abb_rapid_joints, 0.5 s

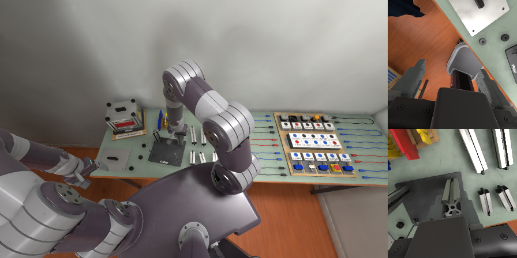R joints -17 28 41 99 -29 8 79, 390 -102 133, 9 -5 -100, -55 -84 -1, 30. L joints 28 13 33 119 0 15 -13, 311 322 216, 1 1 -100, 25 -97 0, 94. Torso joints 829. Base. Camera 4 -25 888, 45 -20 -87, -39 -92 0
T_ROB_R: MoveAbsJ [-17.3,28.4,41.5,98.8,-28.9,8.4,79.1], vmax, fine, tool0;
T_ROB_R: g_MoveTo 29.5;
T_ROB_L: MoveAbsJ [28.0,13.1,32.9,118.7,-0.2,14.7,-13.3], vmax, fine, tool0;
T_ROB_L: g_MoveTo 94.0;
Set_torso [829.3];
Set_base [0.0,0.0,0.0];

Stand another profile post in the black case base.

T_ROB_R: MoveAbsJ [-17.2,29.6,45.1,94.9,-31.4,7.6,81.6], vmax, fine, tool0;
T_ROB_R: g_MoveTo 20.4;
T_ROB_L: MoveAbsJ [28.0,13.2,32.9,118.7,-0.2,14.7,-13.3], vmax, fine, tool0;
Set_base [-0.1,0.1,0.0];
